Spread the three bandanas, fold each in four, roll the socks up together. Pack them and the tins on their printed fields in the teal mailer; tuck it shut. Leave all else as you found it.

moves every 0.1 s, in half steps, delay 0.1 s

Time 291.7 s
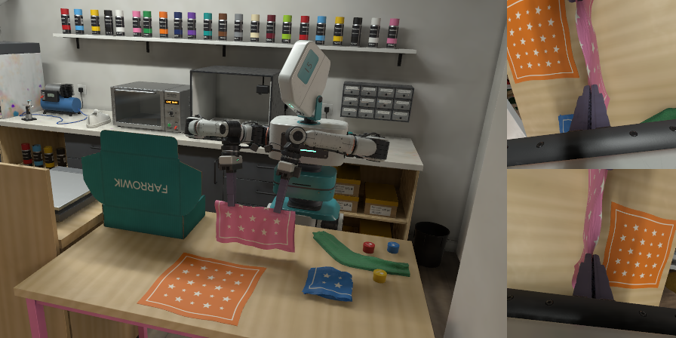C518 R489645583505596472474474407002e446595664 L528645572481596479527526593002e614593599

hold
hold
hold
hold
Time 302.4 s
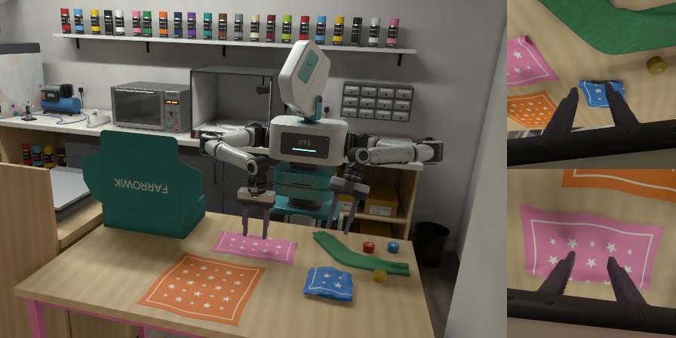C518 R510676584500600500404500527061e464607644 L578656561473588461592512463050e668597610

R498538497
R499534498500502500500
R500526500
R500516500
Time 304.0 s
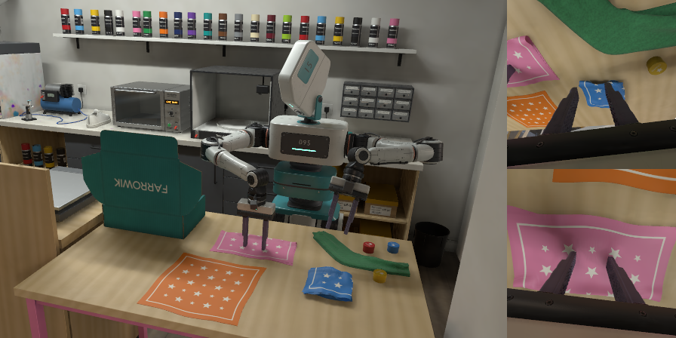C518 R510686584500600500404500529058e465612643 L578656561473588461592512463050e668597610

R499508498501500502490
R498510497501500502490
R498510497500500500490
R496510498500502500490
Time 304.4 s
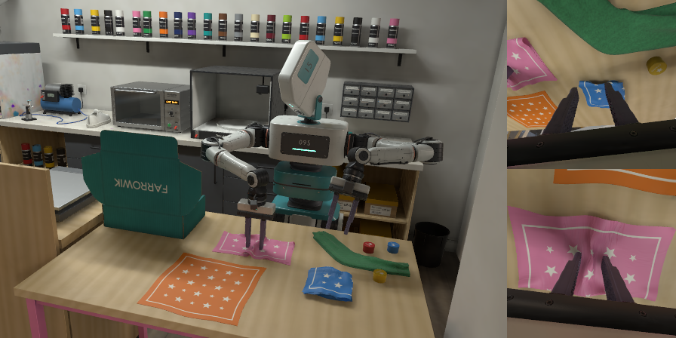C518 R510686583500600500404500529039e465612643 L578656561473588461592512463050e668597610

R496510498500502500490
R496510498501500502490
R498510497501500502490
R498510497500500500490
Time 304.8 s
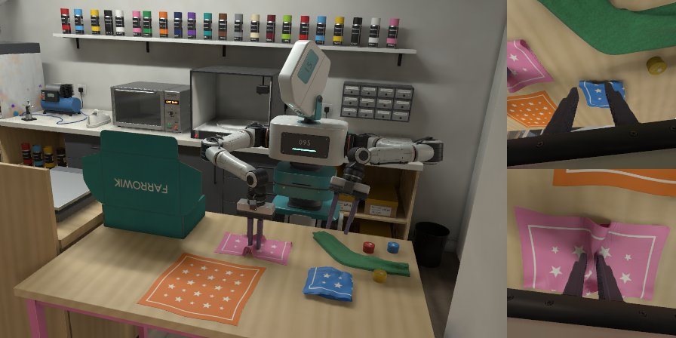C518 R510686583500600500404500529019e465612643 L578656561473588461592512463050e668597610

R499510498500500500494
R497510500500500500495
R497510500
R497510500503500500500
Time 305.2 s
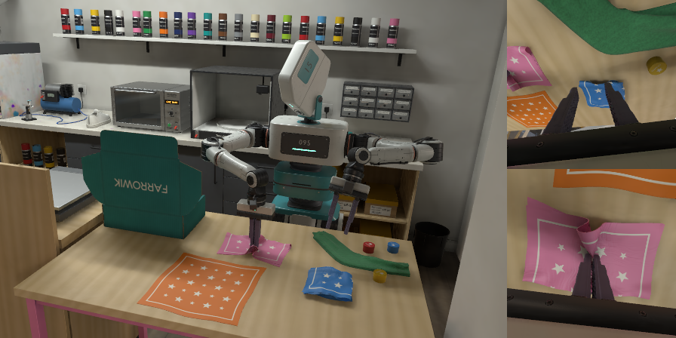C518 R510686582500600499404500529004e465612643 L578656561473588461592512463050e668597610

hold
R497510500500500500490
hold
hold
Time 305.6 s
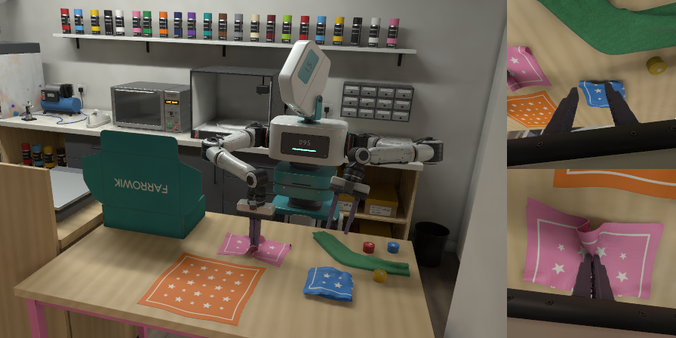C518 R510686582500600500404500529003e465612643 L578656561473588461592512463050e668597610

R497502500
R497494500
R500478500
R501462502
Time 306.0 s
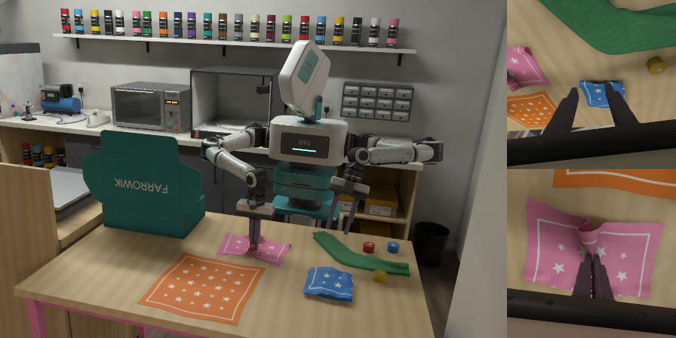C518 R509686582500600500404500529003e465612643 L578656561473588462592512463050e668597610

R502454503501498502500
R502452503503498500500
R506450505502498499500
R510446507500498497500
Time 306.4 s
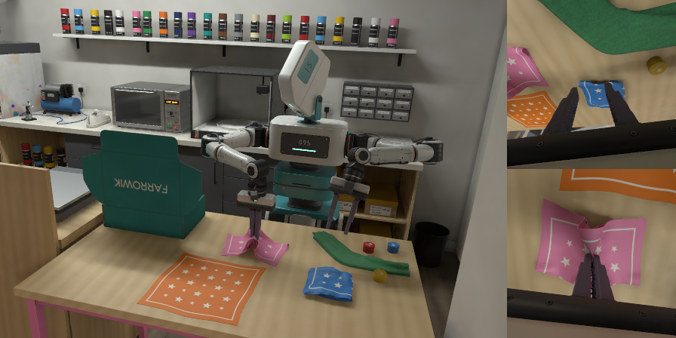C518 R510676583499600501404499528003e465607643 L578656561473588461592512463050e668597610

R514448512499500496500
R518450514499500496500
R522450516498500494500
R526450518500500493500
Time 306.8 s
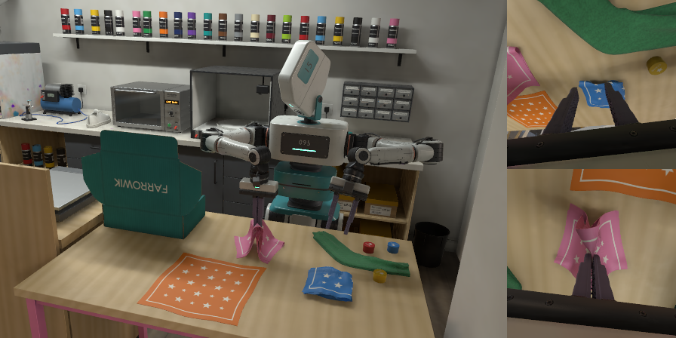C518 R513665585502600500404502527003e465602644 L578656561473588461592512463050e668597610

R529456521500500493500
R530460523498500491500
R535468526497500490500
R542476531497500487500
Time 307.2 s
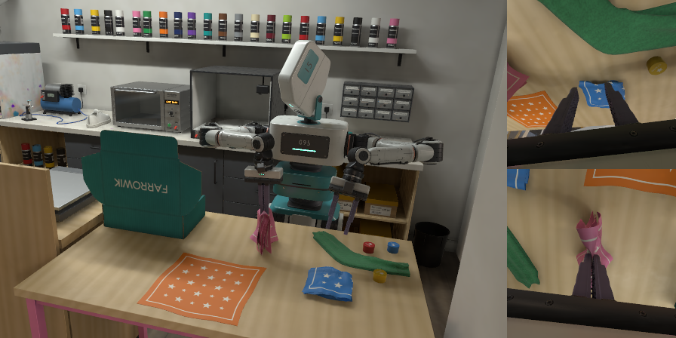C518 R519654589508600498404508527003e464598645 L578656561473588462592512463050e668597610

R547484535497500487500
R548492536496500485500
R551494537496500485500
R552496538498500484500
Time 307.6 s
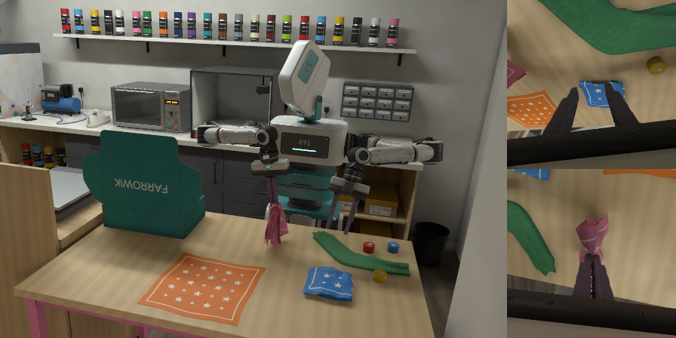C518 R529651597517598495405518527003e461598647 L578656561473588462592512463050e668597610

R552496538497500482500
R551496537495500484500
R544496534496500485500
R540496530499498488500
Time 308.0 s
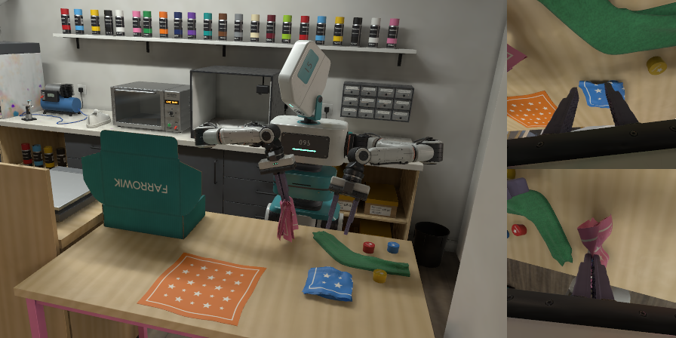C518 R540650605529595492408530527003e458600649 L578656561473588462592512463050e668597610

R530496523498498491500
R521498514500500493500
R510500507
hold
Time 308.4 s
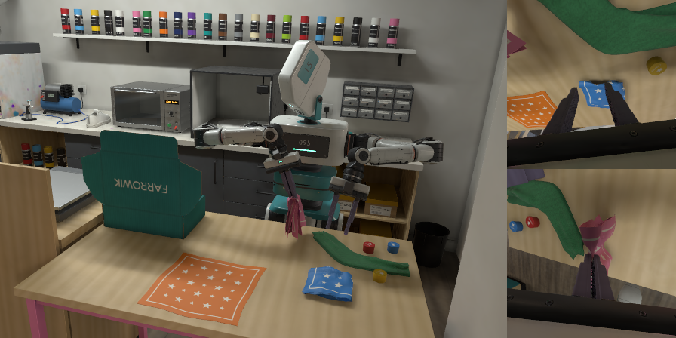C518 R547649610535593491410536526003e458602649 L578656561473588461592512463050e668597610

hold
hold
hold
hold
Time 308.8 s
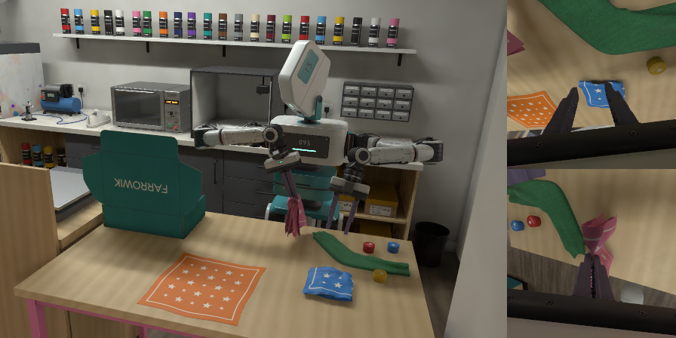C518 R548649610536593491411537526003e458602649 L578656561473588461592512463050e668597610

hold
hold
hold
R500498500499500498500
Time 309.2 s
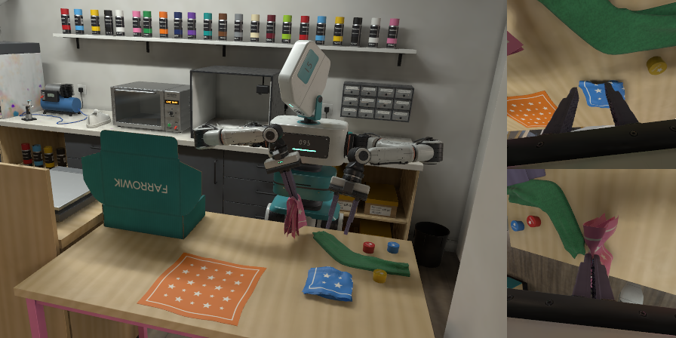C518 R548649610536593491411537526003e458602649 L578656561473588461592512463050e668597610

hold
hold
hold
hold
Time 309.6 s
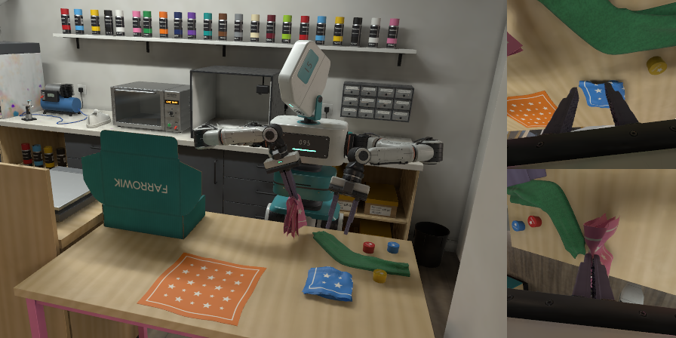C518 R548649610536593490411537526003e457602650 L578656561473588461592512463050e668597610

hold
hold
hold
hold
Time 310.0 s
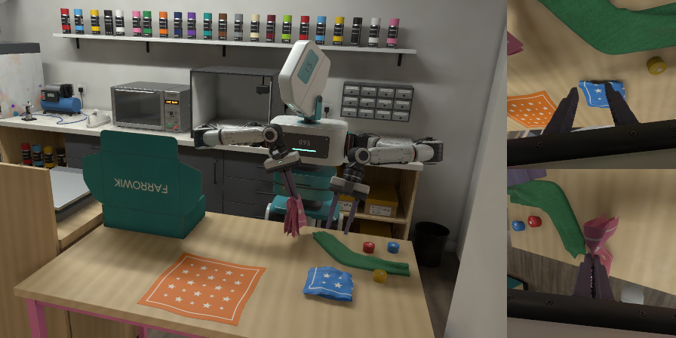C518 R548649610536593490411537526003e457602650 L578656561473588461592512463050e668597610

hold
R506502498
R513502497499500498500
R519504495498500497500
R522506496496500495500
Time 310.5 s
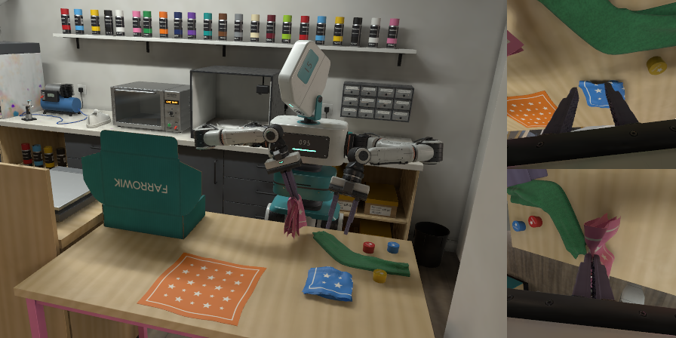C518 R549649610536593490411538526003e458602649 L578656561473588461592512463050e668597610

R518514497497500492500
R512520499497498490500
R500526500497498490500
R490528503496500491500
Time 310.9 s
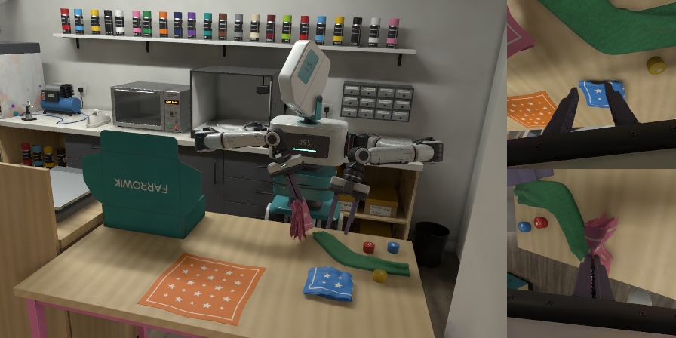C518 R553652609541590488413543524003e458605649 L578656561473588461592512463050e668597610

R479526506496500491500e464522532
R472522509497500490500
R466522511499500488500
R463522511500500490500
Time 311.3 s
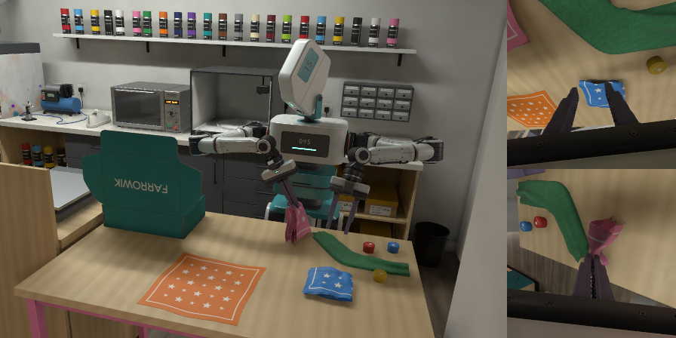C518 R549657610548587486416550523003e451610655 L578656561473588461592512463050e668596610

R462518509497500490500
R463518511497500490500
R463518511497500490500
R463518511497500490500
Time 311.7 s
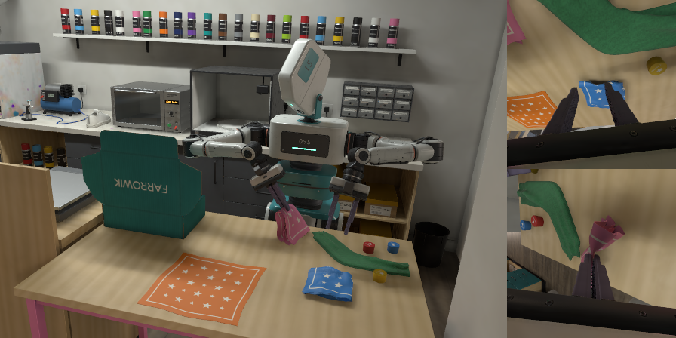C518 R540662613554582484421557522003e443616667 L578656561473588462592512463050e668596610

R464520510497500490500
R464522510498500491500
R464522510498500491500
R466520508498500491500
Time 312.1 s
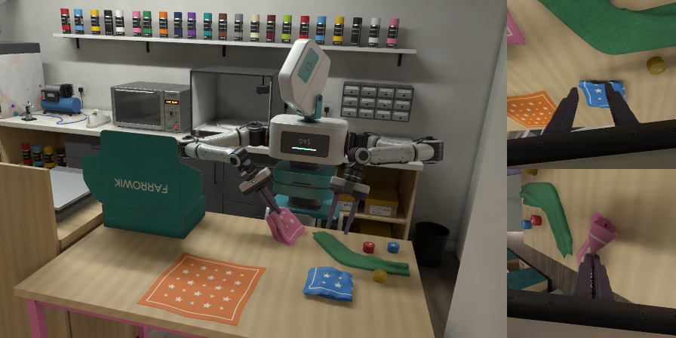C518 R532666615560578483425563521003e437620679 L578656561473588461592512463050e668596610

R466520508498500491500
R466522508497500492500
R467522510498500494500
R469520509500500493500
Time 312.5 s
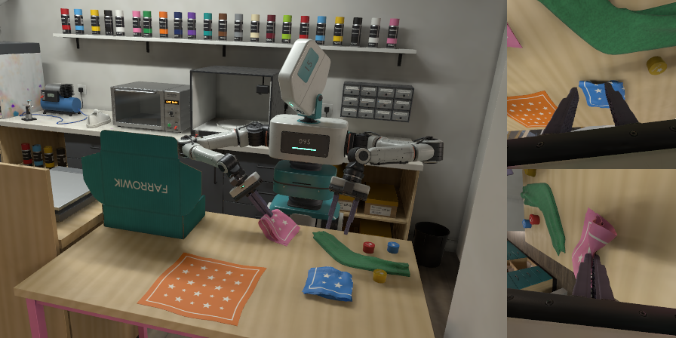C518 R525671617565573481429568519003e435622689 L578656561473588461592512463050e668596610

R470520507500500493500
R470520507498500494500
R472520506499500496500
R475520507499500496500
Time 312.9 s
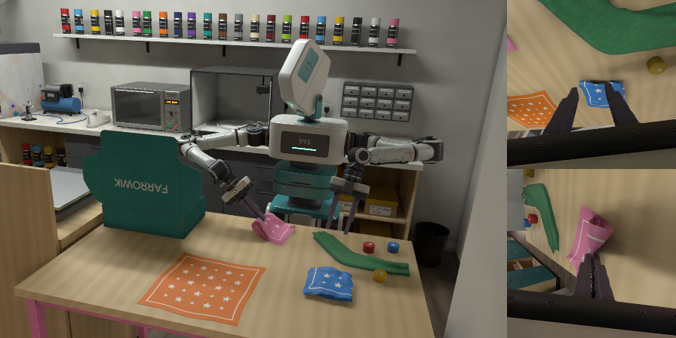C518 R518676619569570480433572519003e433623697 L578656561473588461592512463050e668596610

R478520507
R478520507499500498500
R481516505499500498500
R482514503499500498500
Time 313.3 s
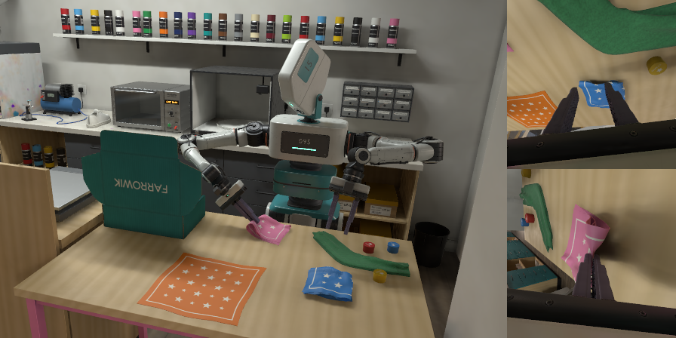C518 R513680620571568480434573518003e433623701 L578656561473588461592512463050e668596610

R488510504500500497500
R492506503
R496504501
hold
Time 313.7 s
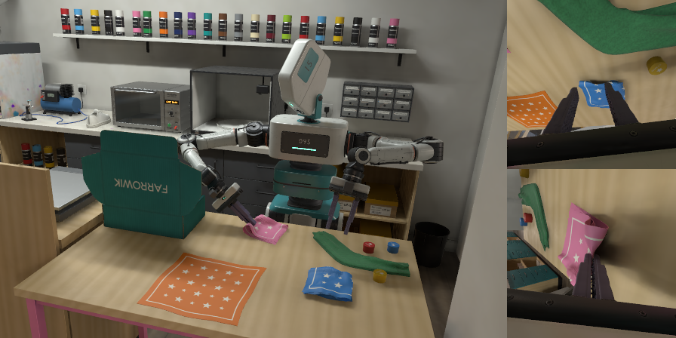C518 R510682621572567480436574518003e433623703 L578656561473588461592512463050e668596610

hold
hold
R503498500499500498510
R504496502499500498517
R503494500
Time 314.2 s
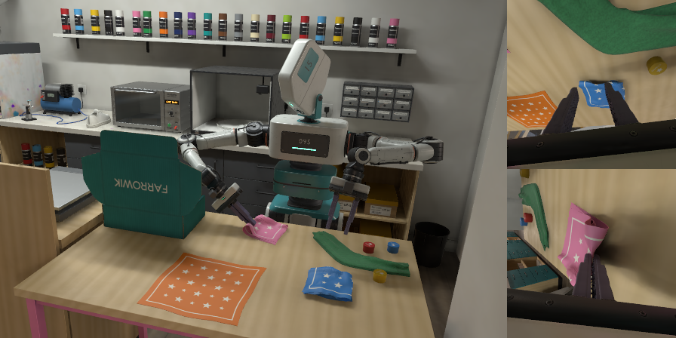C518 R510682621572567480436575518003e433623703 L578656561473588461592512463050e668596610

R503494500
R503494500
hold
R497498500501500502500
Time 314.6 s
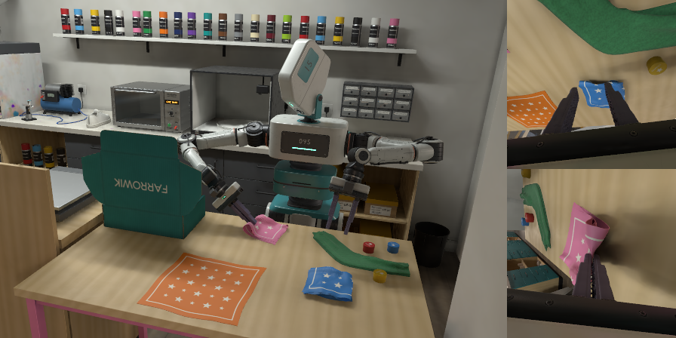C518 R510681621572567480436575518007e433623703 L578656561473588461592512463050e668596610

R491498502501500504500
R485498504502500506500
R482496506503500508500
R476494505503498510500
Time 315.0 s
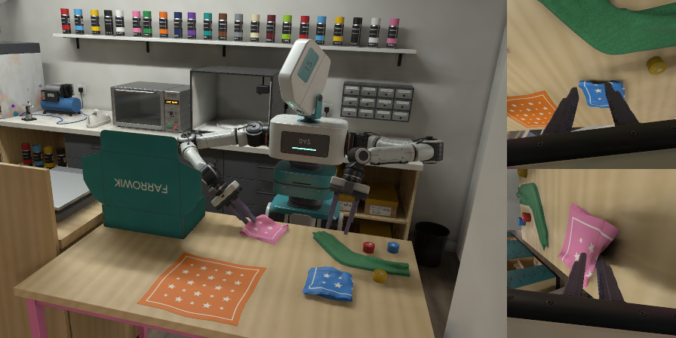C518 R508681622569569481433572519020e433622704 L578656561473588461592512463050e668596610

R475490504504498515500
R476484501503500518503
R480476500505500519506
R483470498507500522500
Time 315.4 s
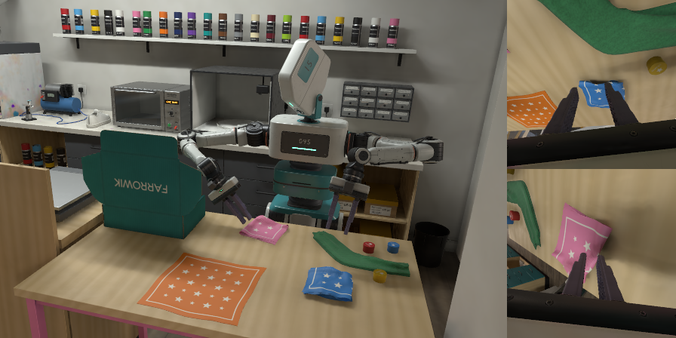C518 R503678623561577483425563520020e432620704 L578656561473588461592512463050e668596610

R485466494508500524509
R487466493507500522500
R490470493505500519500
R491478494504500515500
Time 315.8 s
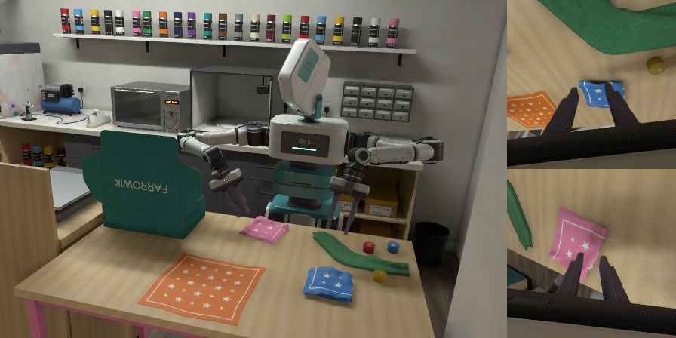C518 R499670621547587487416549523030e432618697 L578656561473588461592512463050e668596610

R495484496503500510500
R498490497
R500498500501500502500
R500500500
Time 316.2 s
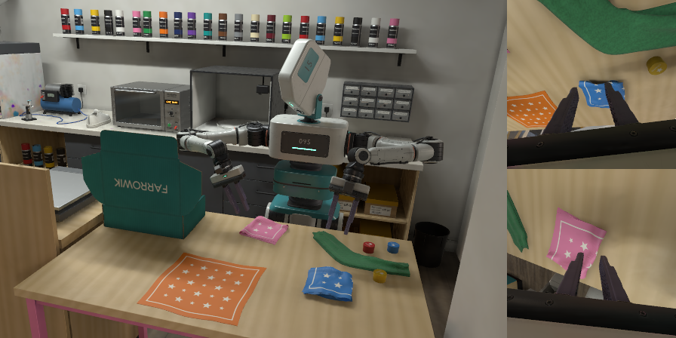C518 R498667621541590488413543524030e433616693 L578656561473588461592512463050e668596610

hold
B501500500
B509500500
B522500500
B530500500
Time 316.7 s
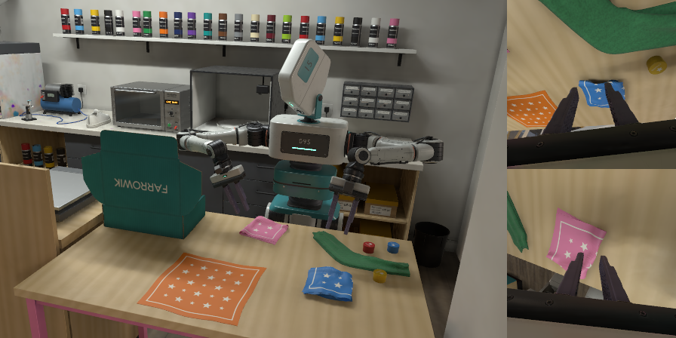C518 R498667620541590488413543524030e433616692 L578656560473588461592512463050e668596609

B526500500
B513500500
hold
hold
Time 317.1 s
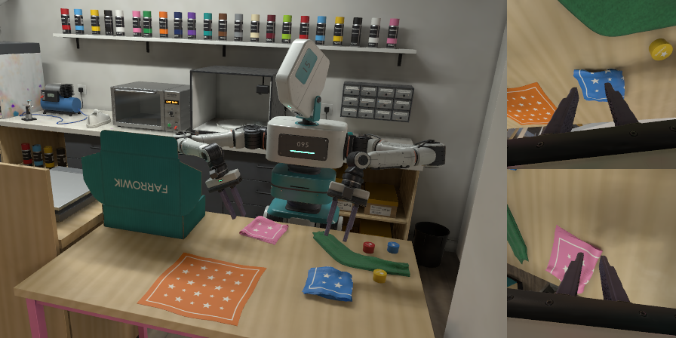C518 R495668609541590489413543524030e430616682 L575657549473588462592512463050e665596599

hold
hold
hold
hold
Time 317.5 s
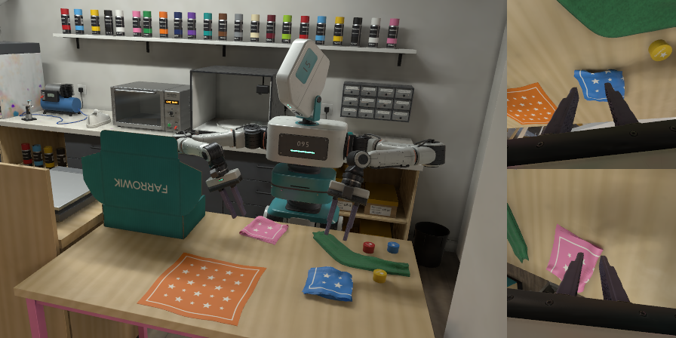C518 R495667610541590489413543524030e430616682 L575656551473588461592512463050e665596600

L486504498500504500500
L466508496497510500500
L444512493494516499500
L428516492493522498500
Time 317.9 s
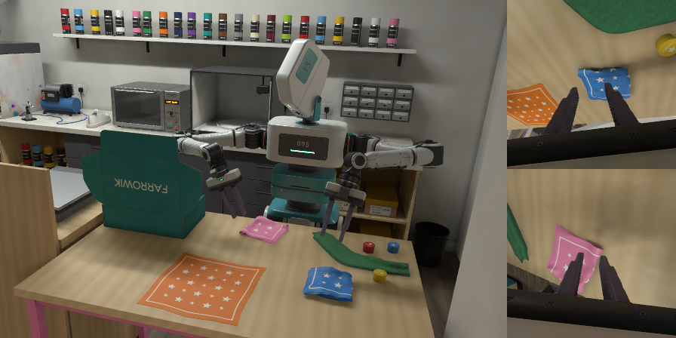C518 R495667610541590489413543524030e430616682 L570658550471588462590511458050e662596598

L416520492493526498500
L410522488493526500497
L410522488493526500500
L411520490492528499500
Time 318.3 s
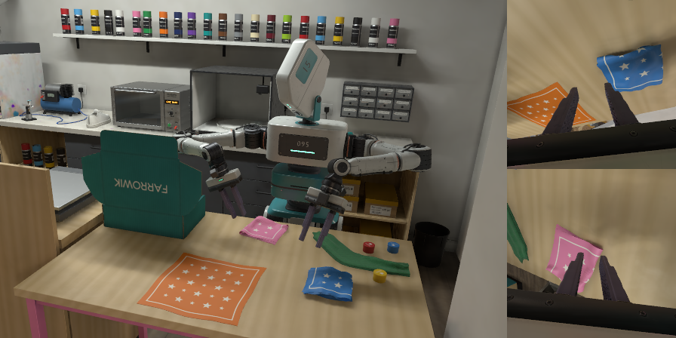C518 R495667610541591489413542524030e430616682 L551662548465586464581508441050e649598591

L409520489492528499500e430508481
L409522489492526499500
L411524490492526499500
L414524490493524500500
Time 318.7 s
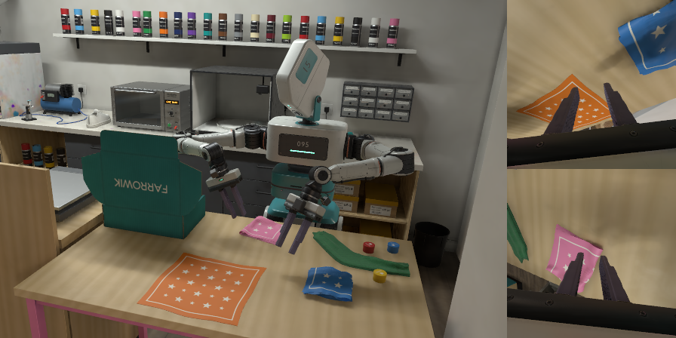C518 R495667610541591489413542524030e430616682 L531667545459585467566503425047e633601587

L423528491496518501500
L432532494496510501500
L444534495497506500500
L454536495
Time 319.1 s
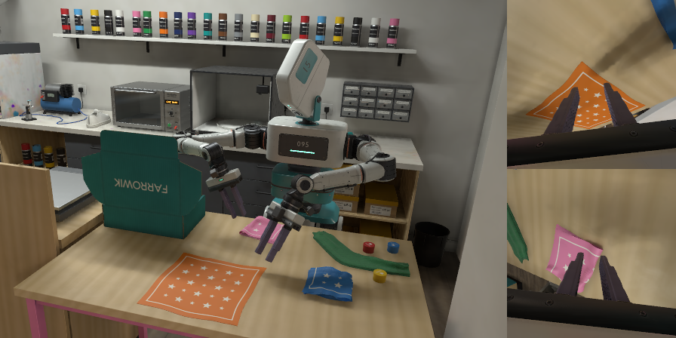C518 R495667610541591489413542524030e430616682 L515674544456584469557500418047e618606586

L458534494498500501500
L465534497
L478528497
L489522499
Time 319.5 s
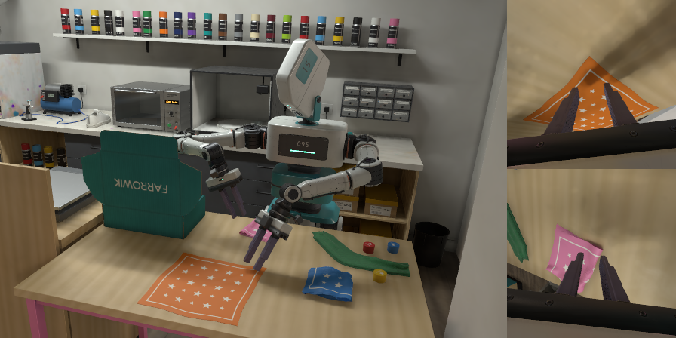C518 R495667610541591489413543524030e430616682 L506681543455584469556500417047e607611587

L496514498
L498510501
L500506500
hold
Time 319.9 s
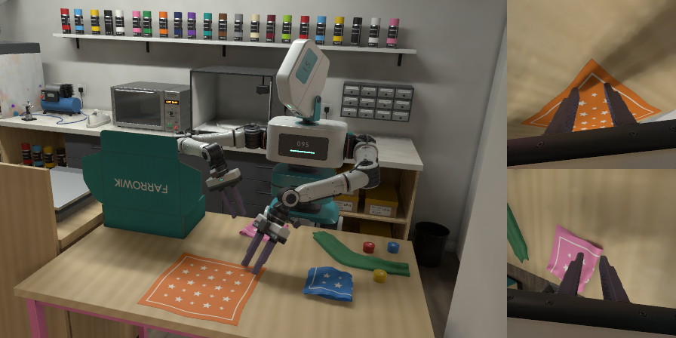C518 R495667610541590489413543524030e430616682 L505684543455584469557500417047e605613587

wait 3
L500502500
L506502505
L518504514
L526504518500500500497
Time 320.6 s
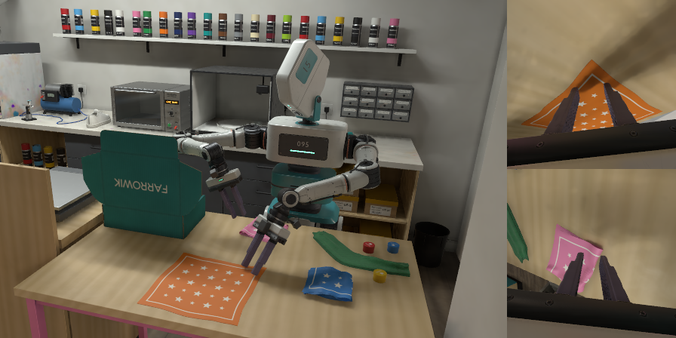C518 R495667610541590489413543524030e430616682 L506685543455584469556500417047e606613587

L530504520500500500496
L530506520502500499509
L530506520502500499500
L530506520
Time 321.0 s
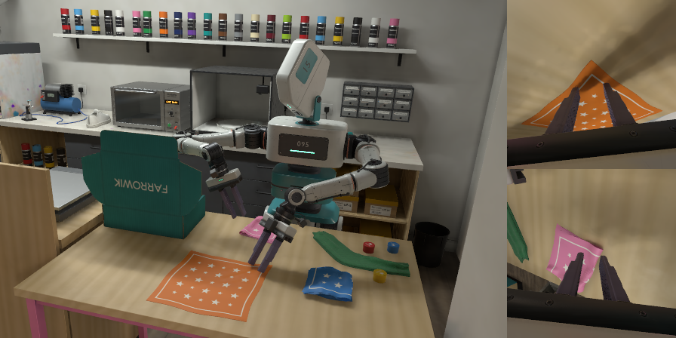C518 R495667610541590489413543524030e430616682 L511685547455583469557500418043e613612586

L531506521
L531506521
L531506521
L530506520
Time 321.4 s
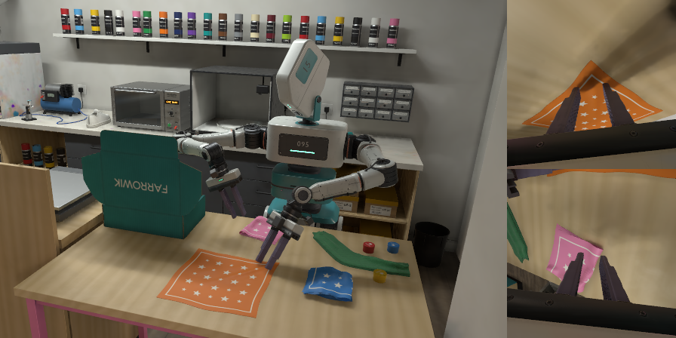C518 R495667610541590489413543524030e430616682 L518685552455583469557500418043e620611585

L530506520
L531506521
L531506521
L531506521
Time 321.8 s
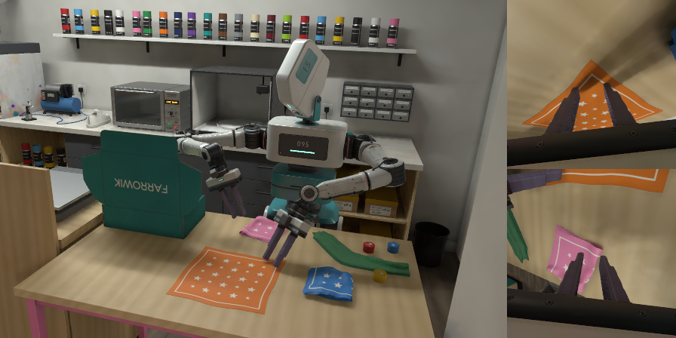C518 R495667610541590489413543524030e430616682 L524685556455583469557500418046e627610585

L530506520
L530506520
L533506520
L531506521
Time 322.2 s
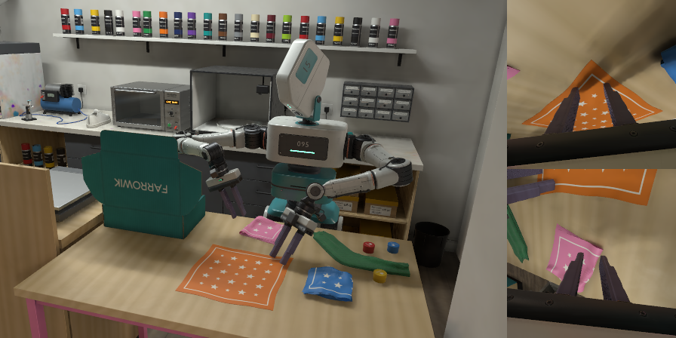C518 R495667610541590489413543524030e430616682 L530685560455583469557500418046e634610586

L530506520
L530506520
L531506521
L531506521
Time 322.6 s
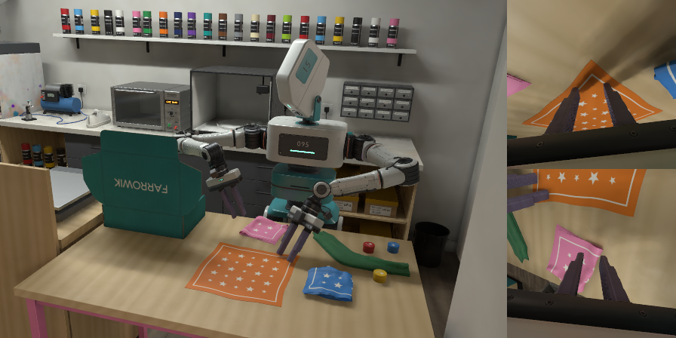C518 R495667610541590489413543524030e430616682 L537685565455583469557500418046e640609587

L532506518
L532506518
L531506521
L525506516
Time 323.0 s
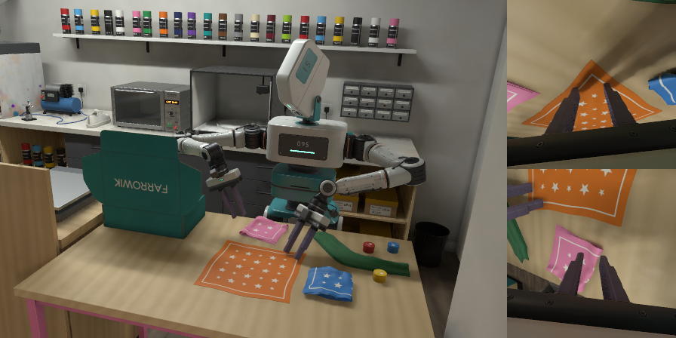C518 R495667610541590489413543524030e430616682 L543685569455583469557500418046e646609589

L513506507
hold
hold
R501500494501500504500 L503500500
